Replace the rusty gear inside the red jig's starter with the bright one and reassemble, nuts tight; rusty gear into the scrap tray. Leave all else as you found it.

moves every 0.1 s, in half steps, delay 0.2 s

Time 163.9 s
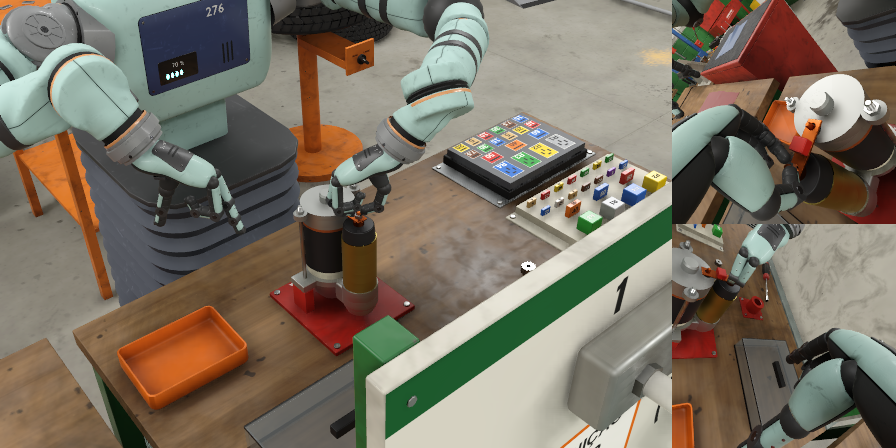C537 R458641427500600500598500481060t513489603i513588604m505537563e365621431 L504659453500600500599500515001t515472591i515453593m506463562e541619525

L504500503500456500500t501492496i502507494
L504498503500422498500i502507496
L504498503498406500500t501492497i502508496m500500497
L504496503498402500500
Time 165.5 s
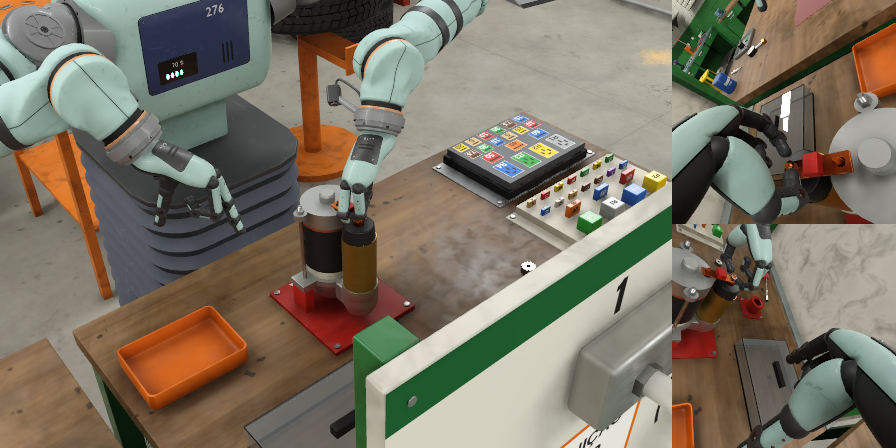C537 R458641427500600500598500481060t513489603i513588604m505537563e365621431 L504659453501600500534500594006t515474590i518448592m506463560e549606538

L501498504500594500500
L500498502498596500500i499500500m500500501
L496496501500598502500
L496496501500588502500t500497500i500504500
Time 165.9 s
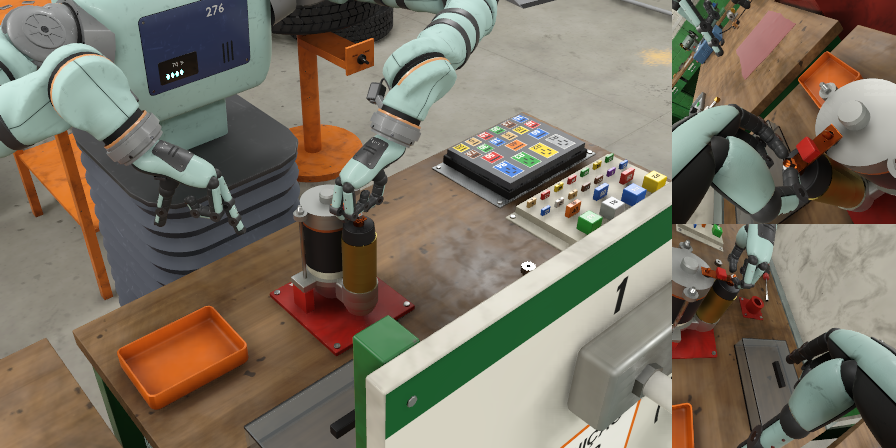C537 R458641427500600500598500480060t513489603i513588604m505537563e365621431 L505659453501600500584499554005t515473590i516448592m506463562e547616533

L495498503500552500500t500496500i500505500
L497498504500518498500t500496500i500505500
Lt500497500i501505500
Lt500502500
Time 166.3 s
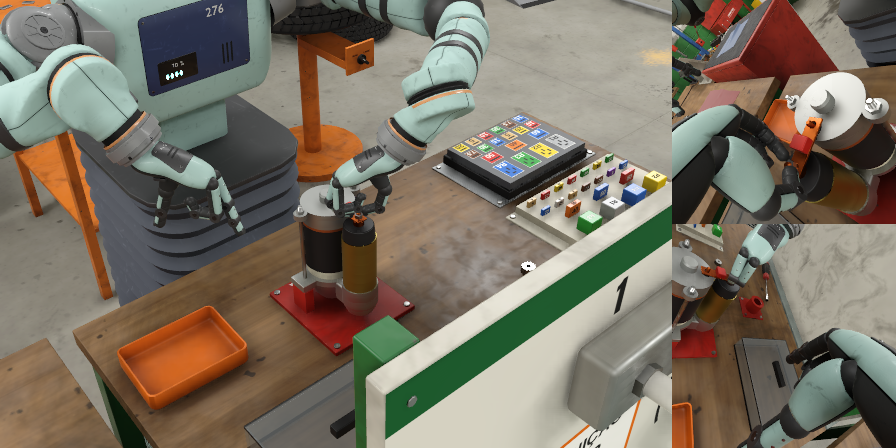C537 R458641427500600500598500481060t513489603i513588604m505537563e365621431 L504659453500600500599500515001t515471590i515452592m506463562e541618525

Lt500499499i500503498
L501498504500490500500t501497497i501505496m500500498
L502498502500454500500t501495498i501506497m500500497
L504498503498420500500t501494498i501506497
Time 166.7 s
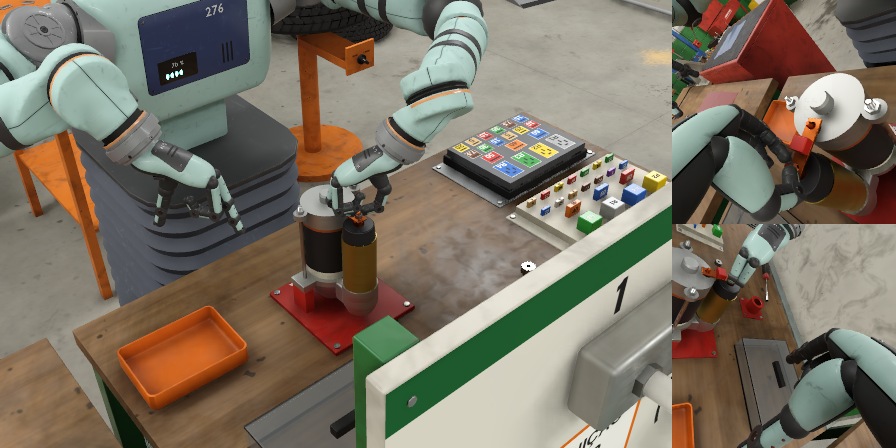C537 R457641427500600500598500481060t513489603i513588604m505537563e365621431 L504659453500600500598500518001t514471590i515453592m506463562e541618525

L503498505498406500500m500500497
L503498505498402500500t500493497i501507496m500500497e528450546
L502498502498402500500i502508496
L502498502498412502500t500495498i501506497
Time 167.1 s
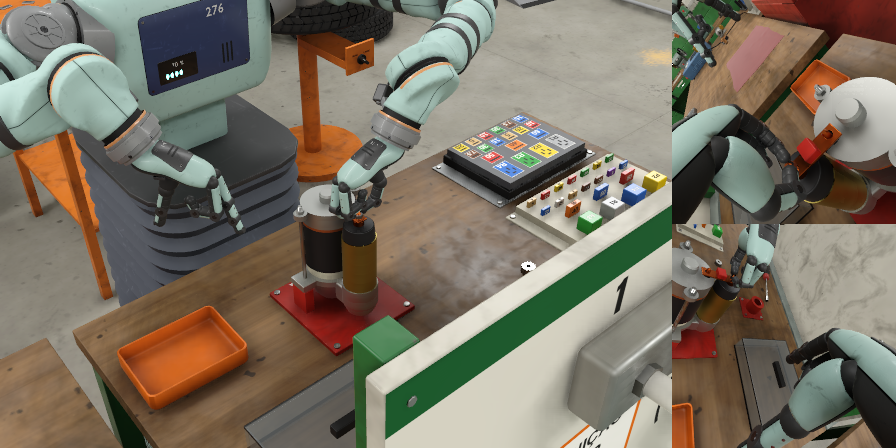C537 R458641427500600500598500481060t513489603i513588604m505537563e365621431 L504659453502600500567499574001t515471590i515453592m506463558e549612536

L501498504497448504500t500498499i500502499m500500501
Lt500501500i499499500
L502498502500496500500t500502500i499498500
Lt500503500i499497500m500500501
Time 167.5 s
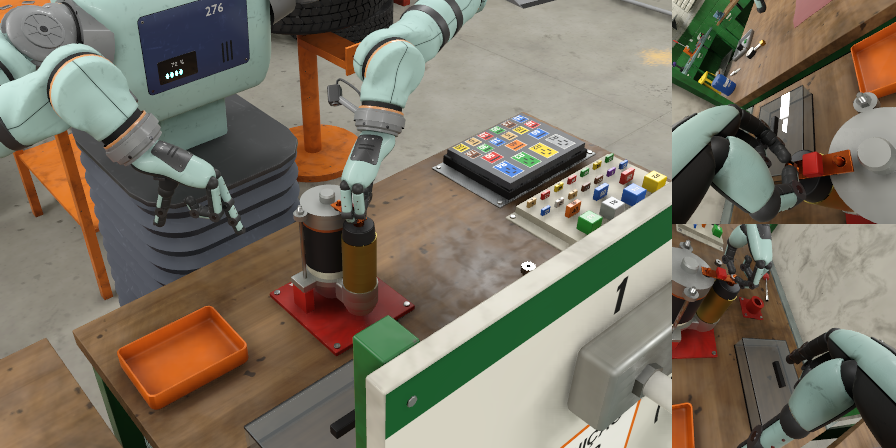C537 R458641427500600500598500481060t513489603i513588604m505537563e365621431 L504659453500600500532500595001t514471590i516453592m506463557e549604538

L499496504t500503500i499497500
Li499496500m500500502
Lt500501500m500501503
L499498504500510500500
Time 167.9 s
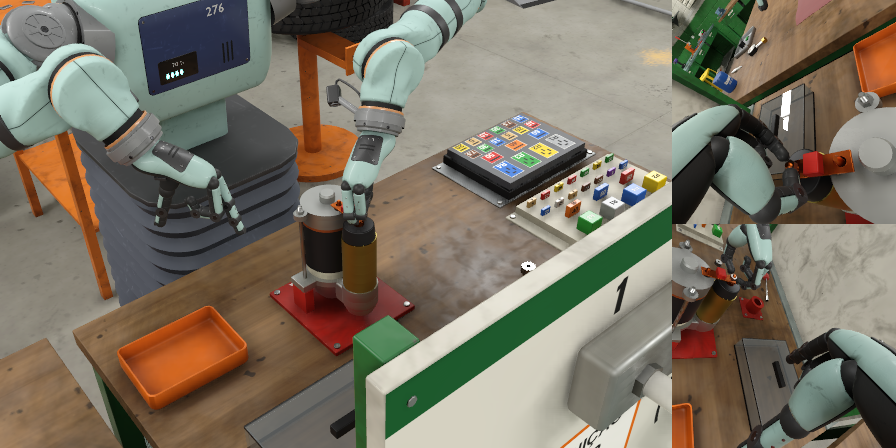C537 R458641427500600500598500481060t513489603i513588604m505537563e365621431 L505659453501600500531500595005t514474590i515449592m506463559e549603538

L499498504500546500500m500500502
L501498504502580500500i500500499
L502498502500594500500m499500501
L500498502500596500500
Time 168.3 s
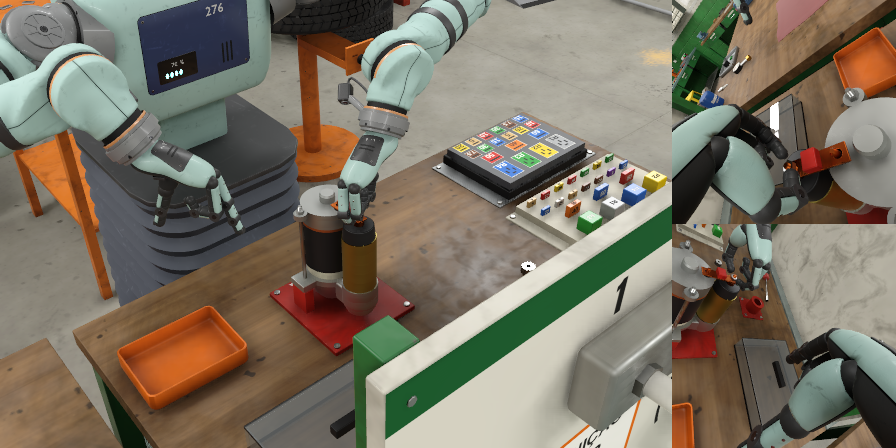C537 R458641427500600500598500480060t513489603i513588604m505537563e365621431 L505659453501600501559499580006t514474590i515447592m506464561e549609537

L497498504500596500500
L495496503500588502500t500497500i500503500
L495496503500554502500t500495500i500505500
hold
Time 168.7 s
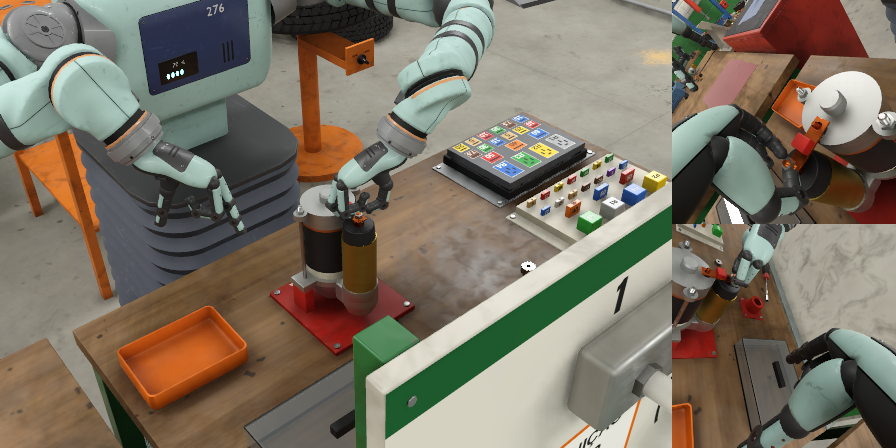C537 R458641427500600500598500481060t513489603i513588604m505537563e365621431 L504659453500600500597500523005t514474590i515448591m505464562e543617527

Li500505500
Lt500502500i500505500
Li500501500
Lt501499499i501503498
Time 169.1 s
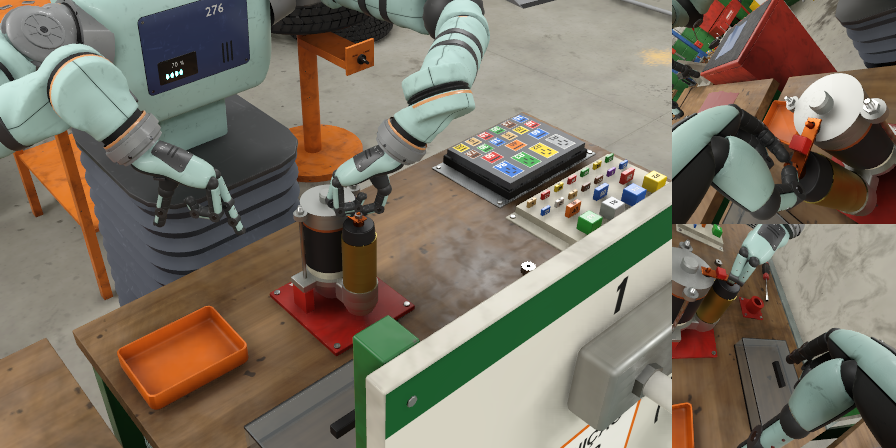C537 R458641427500600500598500481060t513489603i513588604m505537563e365621431 L504659453500600500599500515000t514470591i515452592m505464562e541618525

L502498502t501495497i501505496m500500498
Lt501492496i501507495m501500497
Li501507496
L502496502498490500500i502508496m500500497
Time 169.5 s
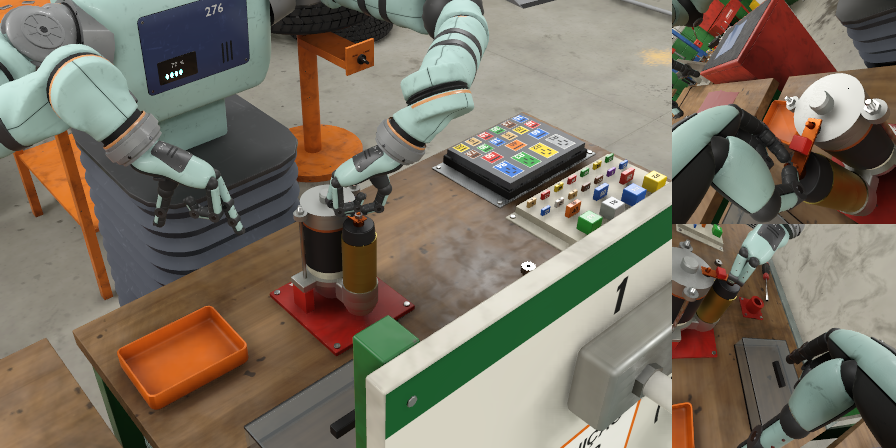C537 R458641427500600500598500480060t513489603i513588604m505537563e365621431 L504659453500600500599500515000t515471590i515452592m505464560e541618525

L502496502500456498500m500500497
L502496502500420500500t501493497
L502498502498404500500m500500497e538466556
L501498504498404500500
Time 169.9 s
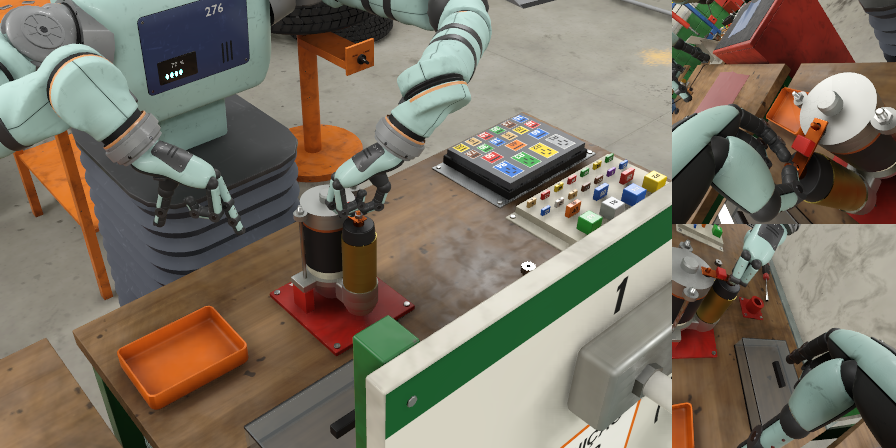C537 R458641427500600500598500481060t513489603i513588604m505537563e365621431 L504659453501600501589499545000t515471590i517453592m505464557e546616531

L501498504498404502500
L501498504497412504500t501495498i500506497m500500499
L499496504498446502500t500498499i500502499m500500501
Lt500501500i500499500
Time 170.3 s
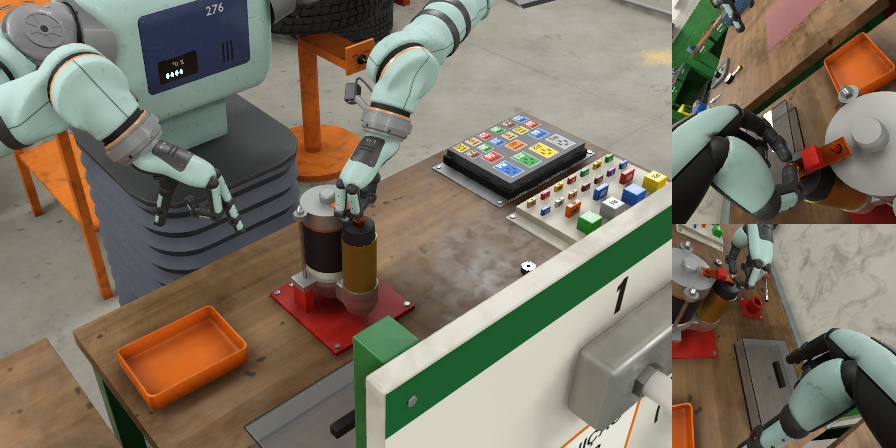C537 R458641427500600500598500480060t513489603i513588604m505537563e365621431 L504659453501600500539500592000t515471590i517453592m505464555e549603538

Lt500502500i500498500
Lt500503500i500497500
Li499495500m500500502
Lt500501500m500500504
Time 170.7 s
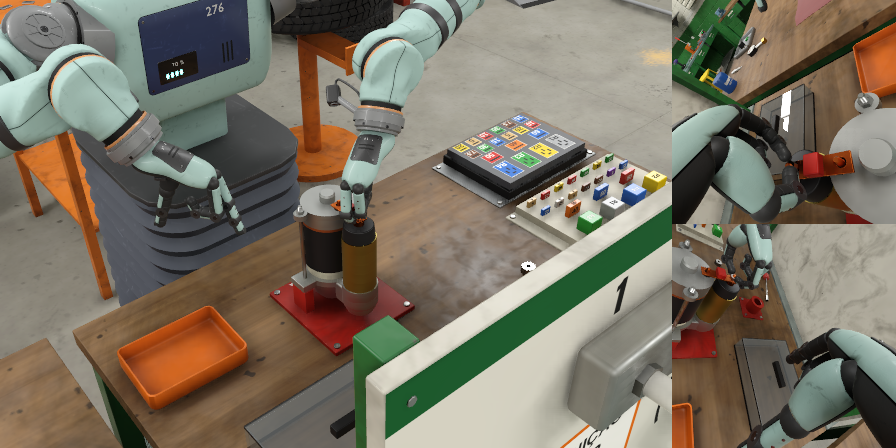C537 R458641427500600500598500481060t513489603i513588604m505537563e365621431 L504659453501600500531500595002t515472590i517451592m505464556e549602538

Li498497500m500500505
L502498502500508500500
L501500504502544500500m500500503
L501498504502578500500
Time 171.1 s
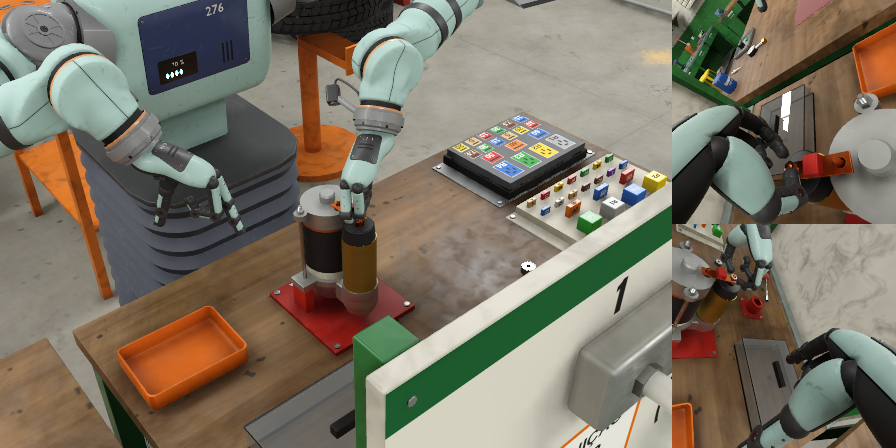C537 R458641427500600500598500481060t513489603i513588604m505537563e365621431 L504659453501600500534500594005t515474590i515447592m505464560e549602538

L501496504500592502500
L499498504500596502500m500499501
L498498502500596500500
L496496501498588500500t500497500i500504500
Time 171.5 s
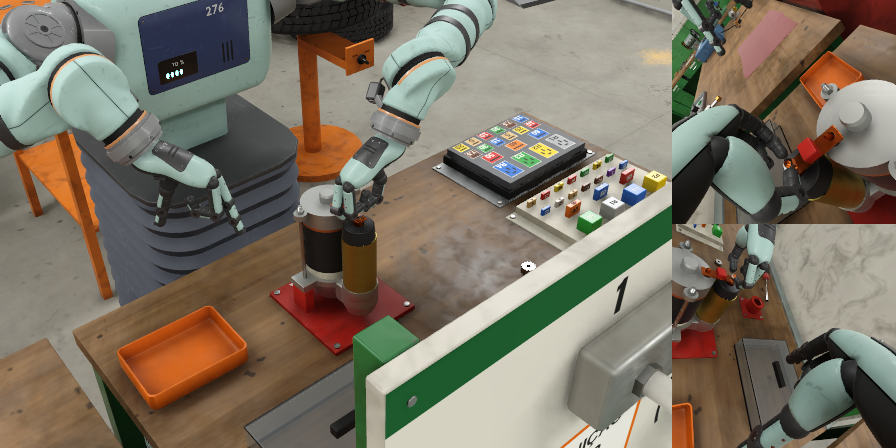C537 R458641427500600500598500480060t513489603i513588604m505537563e365621431 L505659453500600501583499555005t515474590i515447592m505464562e547614533

L495496503498554500500t500496500i501505500
L495498503500520500500i501505500
Lt500497500i501505500
Lt500502500i500505500
